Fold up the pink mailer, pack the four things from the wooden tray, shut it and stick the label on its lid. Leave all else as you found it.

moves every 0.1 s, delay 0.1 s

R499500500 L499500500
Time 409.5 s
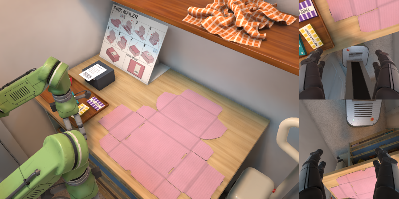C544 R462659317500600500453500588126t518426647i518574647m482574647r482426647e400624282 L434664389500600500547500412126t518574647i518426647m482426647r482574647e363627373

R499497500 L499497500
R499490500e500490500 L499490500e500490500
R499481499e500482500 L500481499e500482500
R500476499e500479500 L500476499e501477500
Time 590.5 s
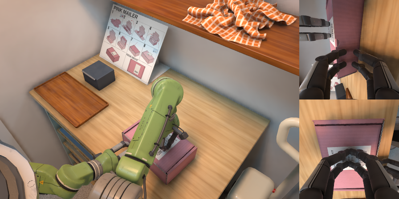C544 R516667368501600500427501431000t518497646i518506646m482503646r482494646e486619298 L488677365566542562469591471017t518517647i518484646m482484646r482516646e372633333

R481506480i500461472m500463472
R483506482
R489501489t500527482
R496492499
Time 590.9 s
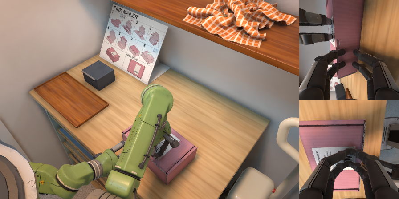C544 R510667362501600500427501431000t519497646i518506646m482503645r482494646e482621292 L488677365566542562469591471017t518517647i518483646m482483646r482516646e372633333

R508486513
R518487528r500538473
R526494537
R529501540
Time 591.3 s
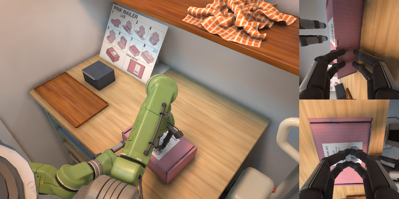C544 R516663372500600499428499431000t518497646i518506646m482503646r482494646e487616303 L488677365566542562469591471017t518517647i518483646m482483646r482516646e372633333

R525507532
R515512517
R502512502t500524485i500464476m500467476r500534477
R492507491t500517489i500473483m500475483r500526484 L499499498
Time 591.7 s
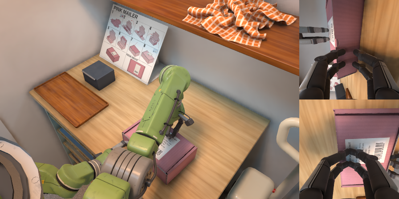C544 R523667382500600499427499431000t518497646i518506646m482503646r482494645e492612312 L488677366566542562469591471017t518517647i518483646m482483646r482516646e372633333

R485506484t500525483i500463473m500465473r500536474
R482506481t500526482i500462472m500464472
R480506481r500537474
R479506479
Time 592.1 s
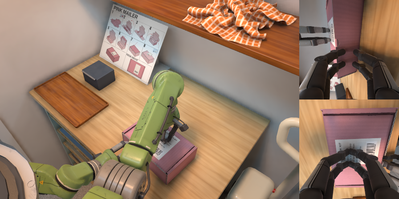C544 R517667375501600500428501431000t518496645i518506646m482503645r482494645e488617305 L488677365566542562469591471017t518517647i518483646m482483646r482516646e372633333

R478506478t500527483i500461473m500463473
R478506478
R480506480499500501500
R483506483i500462472
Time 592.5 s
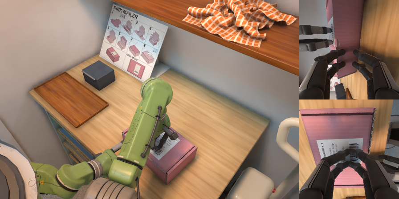C544 R509667368501600500427501431000t518496646i518505646m482503645r482494645e483621297 L488677365566542562469591471017t518517647i518483646m482483646r482516646e372633333

R488506487
hold
hold
hold
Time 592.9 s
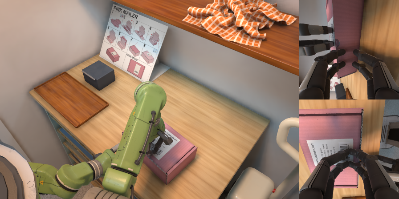C544 R506667365501600500428501431000t518496646i518505646m482503645r482494645e481621294 L488677365566542562469591471017t518517647i518483646m482483646r482516646e372633333

R499489495t500523486i500466477m500468477r500533478 L490494497t500505500i500494500m500494500r500506500
R502474493t500505495i500486491m500488492r500513492 L480487497t500511500i500489500m500489500r500512500
R512472487502500499500t500484500i500513499m500515500r500488500 L477483502499503501500
R522481479503500496500t500481501i500523501m500524501r500479501 L480481509498506503500
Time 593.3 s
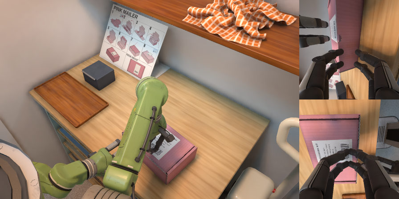C544 R509660363501600501428501431000t518492645i518505644m482505645r482492645e482618293 L482673365567544560468590471035t518526647i518475646m482475646r482526646e365630333

R528489474504500495500t500480502m500523502 L482480513498506503500i500497500
R530493473504500496500 L484480514498506503500
R530495473504500496500 L485481513498506503500
R530495474503500495500i500502500 L486482512498505502500e494491465
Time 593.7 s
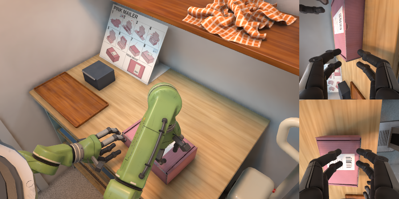C544 R521656352507599507428510432039t518473647i518527647m482527647r482473646e482620284 L475665371570550552460587470039t518528647i518472647m482472646r482528646e357623321

R530495475503500495500e499502484 L492489508
R529495475503500496500r500499500 L497496503
R525495478503500496500
R520497482503501496500
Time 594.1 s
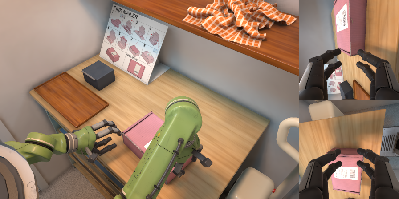C544 R534654342513598513429518432040t518472647i518528647m482528647r482472646e482621278 L473662373570550550459586470040t518528647i518472647m482472646r482528646e357622315

R511498490
hold
hold
hold
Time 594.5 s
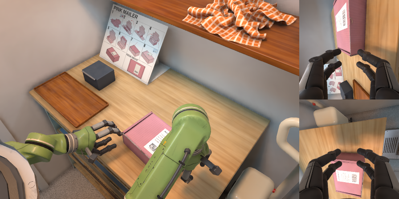C544 R537653339515598514429521433040t518472647i518528647m482528647r482472646e482622276 L473662373570550550459586471040t518528647i518472647m482472646r482528646e357622315

hold
hold
hold
hold
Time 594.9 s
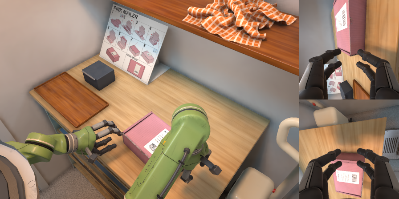C544 R537654340515598514429521433040t518472647i518528647m482528647r482472646e482622276 L473662373570550550459586471040t518528647i518472647m482472646r482528646e357622315

hold
hold
hold
hold
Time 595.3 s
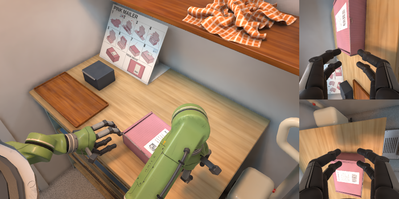C544 R537654340515598514429521433040t518472647i518528647m482528647r482472646e482622276 L473662373570550550459586471040t518528647i518472647m482472646r482528646e357622315

done
